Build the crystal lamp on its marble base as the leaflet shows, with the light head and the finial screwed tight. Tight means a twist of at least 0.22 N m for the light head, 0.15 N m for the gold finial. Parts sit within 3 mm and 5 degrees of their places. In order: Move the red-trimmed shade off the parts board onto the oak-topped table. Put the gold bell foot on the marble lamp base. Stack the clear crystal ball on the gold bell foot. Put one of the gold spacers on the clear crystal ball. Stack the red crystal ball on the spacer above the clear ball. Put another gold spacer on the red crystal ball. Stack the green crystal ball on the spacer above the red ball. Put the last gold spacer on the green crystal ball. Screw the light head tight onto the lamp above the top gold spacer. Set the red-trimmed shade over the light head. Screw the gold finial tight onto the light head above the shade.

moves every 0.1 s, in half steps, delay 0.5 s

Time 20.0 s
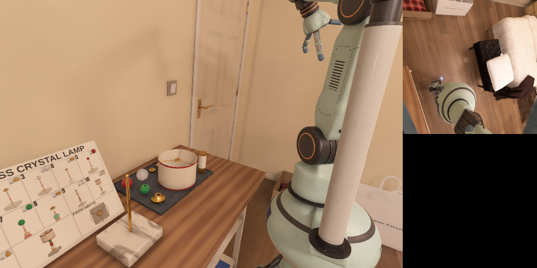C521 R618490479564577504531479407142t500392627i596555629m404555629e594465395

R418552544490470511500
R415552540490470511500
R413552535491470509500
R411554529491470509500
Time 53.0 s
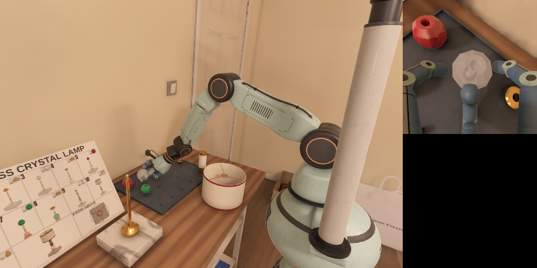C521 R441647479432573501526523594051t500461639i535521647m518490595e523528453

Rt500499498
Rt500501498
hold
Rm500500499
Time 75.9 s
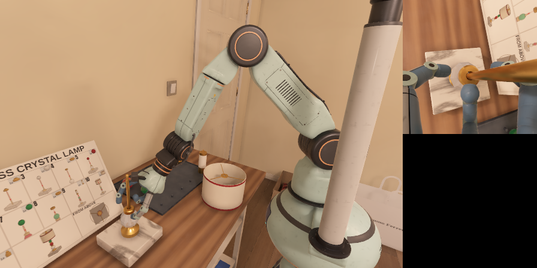C521 R454618394445579473460504591054t500460640i539522646m518490595e531492411

R463514587494524499500
R452522581493522501500
R448526581495522502500
R447526579495522502500
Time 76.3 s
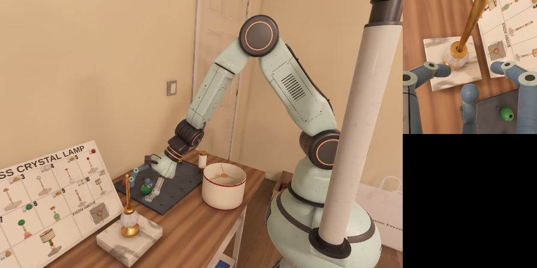C521 R458611407443578476467505594054t500460640i539522646m518490595e539486417

R447526579494520504500
R447526579495520506500
R447530579495520506500
R448532577495518506500
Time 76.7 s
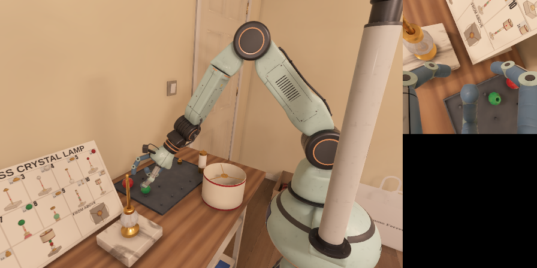C521 R449615428439577483486511598054t500460640i539522646m518490595e534493425

R450538578496518507500
R458548566496516504500
R469556552496512503500
R479550532497508501500
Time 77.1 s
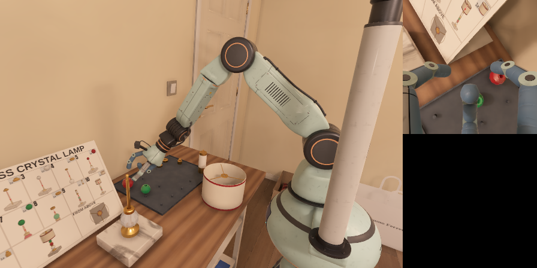C521 R437621445435575488500515599054t500460640i539522646m518490595e527504434

R490536515
R496524504498502499500
R499518502498502499500
R500510500
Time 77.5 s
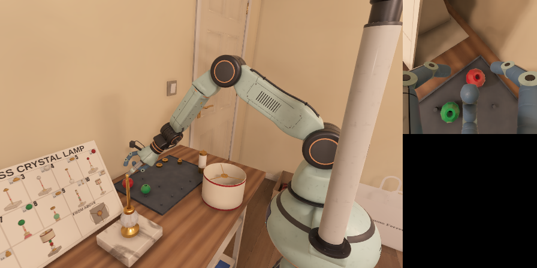C521 R429629458432573492510519598054t500460640i539522646m518490595e521518441

R500504500
hold
hold
R501514498
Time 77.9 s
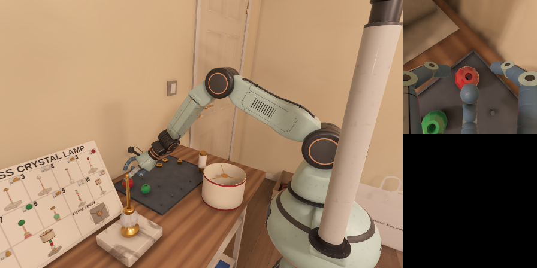C521 R427637462432573493512521597054t500460640i539522646m518490595e519523443

R504528497
R504538497
R503536499
R502532501
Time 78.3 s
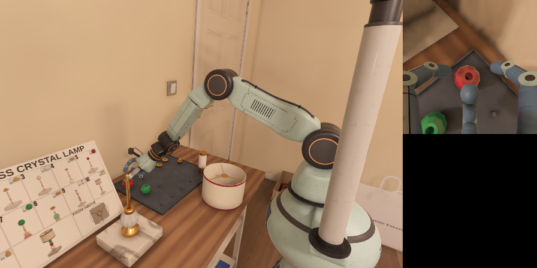C521 R427638462432573493513521597054t500460640i539522646m518490595e519524443

R499522502
R500512500
hold
hold
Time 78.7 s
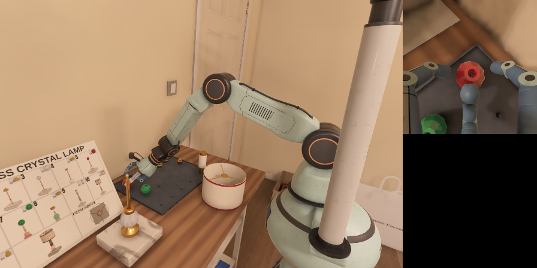C521 R428646461432573493513521597054t500460640i539522646m518490595e518529443

Rt500507499i492495501
hold
Rt500506499i492495501
Rt500502499i491495500
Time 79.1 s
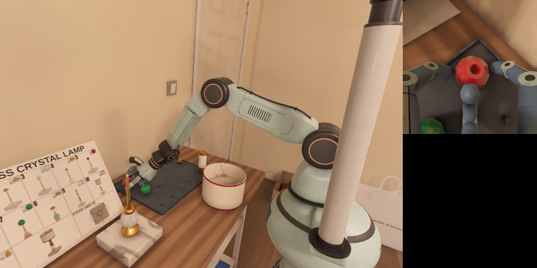C521 R428648461432573493513521597054t500460640i539522646m518490595e517531444

Ri490494499
Rt500501498
Rt500500498
Rt500500498
Rt500501498
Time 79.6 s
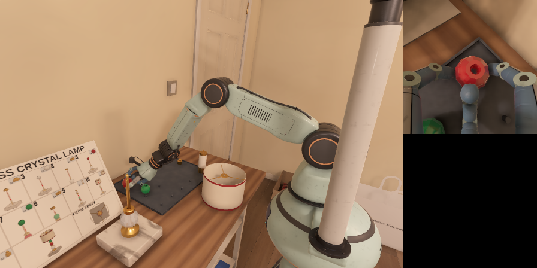C521 R428648461432573493513521597044t500467639i532518648m518490595e517531444

Rt500503498
Rt500505498
hold
R500498500
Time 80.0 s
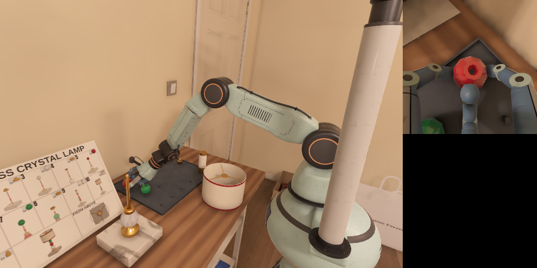C521 R428648461432573493513521597042t500465637i528517648m518490595e517531444

R500482500
R500464500
R502442496
R507432490501498503500
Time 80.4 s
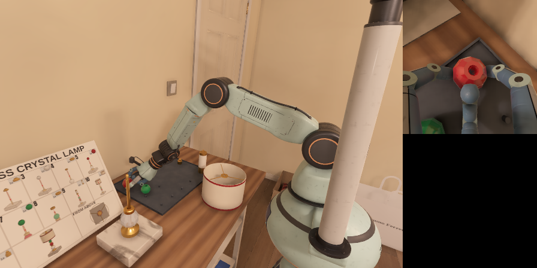C521 R428648461432573493513521597042t500466636i527517648m518490595e517531444

R510438485
R511454483500496500500
R507476490
R502490496
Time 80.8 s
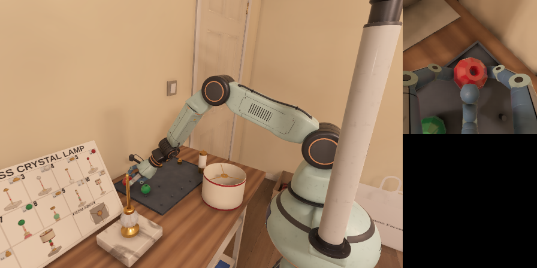C521 R428641461432573493513521597041t500466636i526518648m518490595e519525443

hold
hold
R509482487498498499500
R521460472498496499500
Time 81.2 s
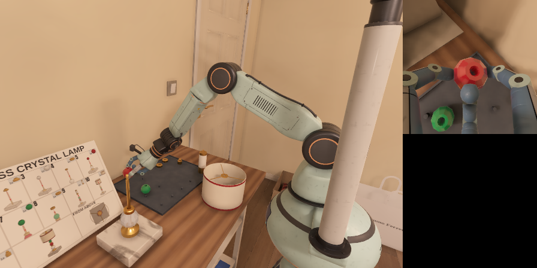C521 R430631458431572492510520597041t500466636i526518648m518490595e522516441

R530442457499494497500
R539436444497490496500
R548434437497490496500
R549436437497490496500
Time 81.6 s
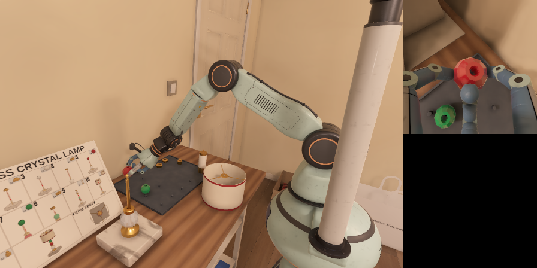C521 R430629457432573491510521597041t500466636i526518648m518490595e523515440

R552436437497488496500
R552440437498488495500
R552440437499488497500
R552440437499486497500
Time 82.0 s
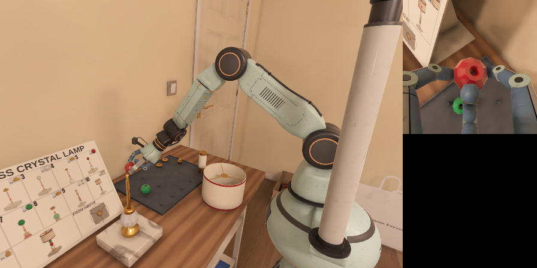C521 R437618448433573487505522597041t500467636i526518648m518490595e530501434

R551438434498486499500
R549438433500486500500
R546440431501486503500
R539442430501484503500
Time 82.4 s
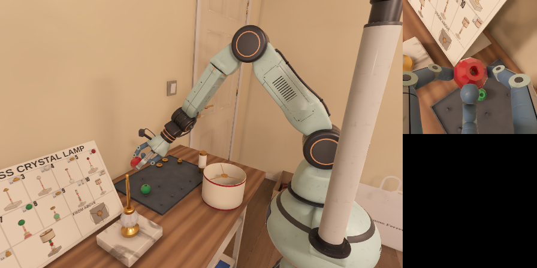C521 R450602433436575481497522597041t500467636i526518648m518490595e541487426

R525452428501482503500
R508464426500482504500
R495482444499484502500
R488496462498488499500
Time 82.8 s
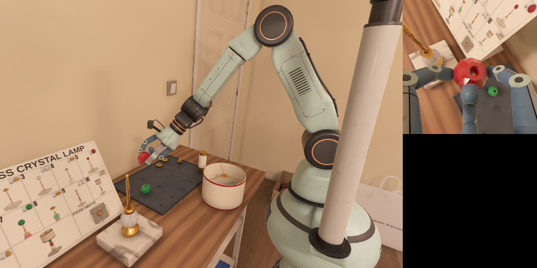C521 R460589418438574475488522597041t500467636i526518648m518490595e555476418

R485502477
R488502485499496502500
hold
R498500499
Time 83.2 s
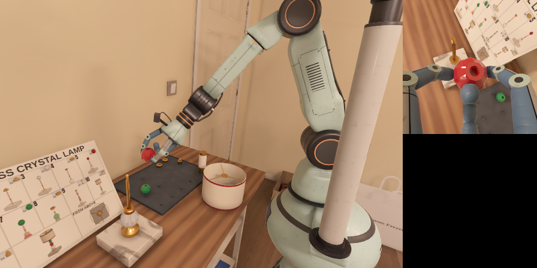C521 R463581403439573469475520595041t500467636i526518648m518490595e561472413

R500500500
hold
R499500497
R487500489504500502500
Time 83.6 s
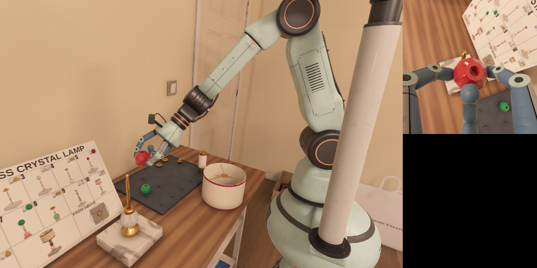C521 R461582400440573466472521594041t500467636i526518648m518490595e559473412

R474500476506500505500
R465502467508500506500
R462504468510500507500
R472508475508500506500
R484514483506500505500
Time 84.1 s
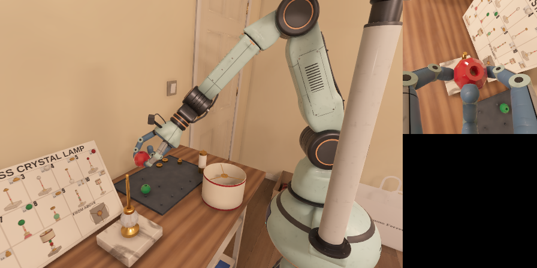C521 R460582399440573467472520594041t500467636i526518648m518490595e558474412

R493514492
R498516499
R499514502
R499512502
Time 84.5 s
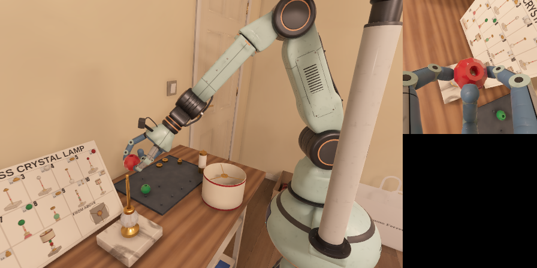C521 R453583393437572471471513595041t500467636i526518648m518490595e554476409

R500506500
hold
hold
R500516500
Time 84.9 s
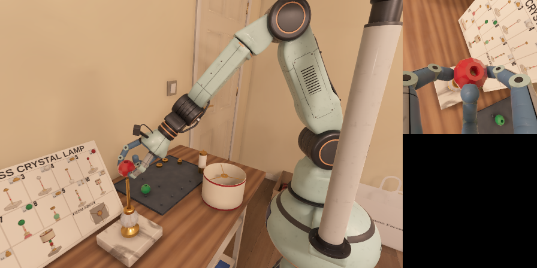C521 R451587391436572472471511595041t500467636i526518648m518490595e551477408

R500536500
R500556500
R500568500t500501502
R499576502t500503502
